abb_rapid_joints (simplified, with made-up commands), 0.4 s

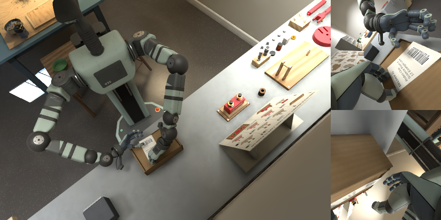R joints 94 46 51 102 -3 -47 138, 423 -34 107, 32 94 -11, -89 27 -36, 54, tips 13 8 104, 18 70 105, 4 80 105, -10 70 102. L joints 109 14 45 81 12 -28 -87, 534 -4 86, 1 0 -100, -11 99 0, 33, tips 12 -16 104, 18 -61 104, 3 -63 104, -11 -66 102. Torso joints 774. Base. Camera 903 20 1170, -46 11 -88, 49 86 -15
T_ROB_R: MoveAbsJ [93.9,45.8,51.4,102.4,-3.4,-47.0,138.5], v10, fine, tool0;
T_ROB_R: g_MoveTo 54.0;
T_ROB_R: Set_thumb [12.7,8.4,104.2];
T_ROB_R: Set_index [18.0,70.1,105.3];
T_ROB_R: Set_middle [3.7,79.9,104.9];
T_ROB_R: Set_ring [-10.3,70.0,102.3];
T_ROB_L: MoveAbsJ [109.4,13.6,45.3,81.1,11.6,-27.9,-86.9], v10, fine, tool0;
T_ROB_L: g_MoveTo 33.1;
T_ROB_L: Set_thumb [12.5,-15.9,103.7];
T_ROB_L: Set_index [17.8,-60.7,104.5];
T_ROB_L: Set_middle [3.0,-62.5,104.3];
T_ROB_L: Set_ring [-10.6,-65.8,102.2];
Set_torso [773.8];
Set_base [0.0,0.0,0.0];

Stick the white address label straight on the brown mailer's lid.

T_ROB_R: MoveAbsJ [97.1,47.2,49.1,102.3,1.2,-49.1,141.3], v80, fine, tool0;
T_ROB_R: g_MoveTo 51.6;
T_ROB_R: Set_thumb [12.8,8.6,103.6];
T_ROB_R: Set_index [18.1,70.1,105.4];
T_ROB_R: Set_middle [3.7,75.0,104.9];
T_ROB_R: Set_ring [-10.2,70.8,102.1];
T_ROB_L: MoveAbsJ [111.2,13.6,45.2,82.9,11.3,-29.5,-87.8], v30, fine, tool0;
T_ROB_L: g_MoveTo 35.6;
T_ROB_L: Set_thumb [12.5,-15.9,104.7];
T_ROB_L: Set_index [17.8,-63.9,104.8];
T_ROB_L: Set_middle [3.0,-63.8,104.6];
T_ROB_L: Set_ring [-10.6,-66.3,102.2];
Set_base [-0.1,-0.1,0.0];
